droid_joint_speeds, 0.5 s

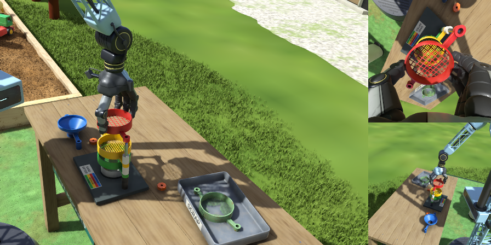R joints -20 30 36 125 -33 32 -19, 395 406 1002, 1 3 -100, -16 99 3, 108, tips 0 -67 176, 30 58 178, 0 64 178, -30 57 178. Torso joints 584. Base. Camera 1096 -392 1652, -41 75 -52, 83 54 12

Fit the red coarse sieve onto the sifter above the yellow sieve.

[-0.10, 0.10, -0.12, 0.01, -0.11, -0.11, 0.10, 0.39, 0.000, 0.000, 0.000, 0.000, 0.000, 0.000, 0.000, 0.000, 0.000, 0.000, 0.000, 0.000, 0.000, 0.000, 0.000, 0.000]
